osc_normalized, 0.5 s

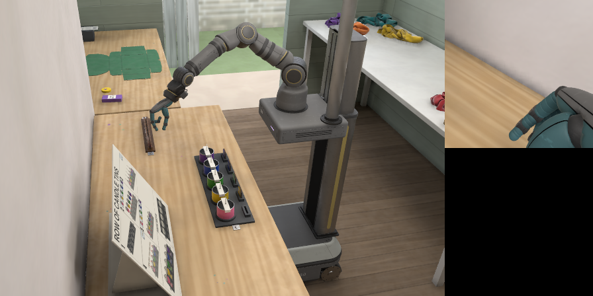R 644 138 120, 1 36 -93, 100 -1 1, 6, tips 13 26 104, 13 53 105, 5 37 62. Base. Camera 746 1657 971, -19 -83 -53, -98 22 1

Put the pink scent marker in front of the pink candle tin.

[0.146, -0.179, -0.332, 0.050, 0.011, 0.000, 0.84, 0.000, 0.000, 0.000, 0.000, 0.000, 0.000, 0.000, 0.000, 0.000, 0.000, 0.000, 0.000]
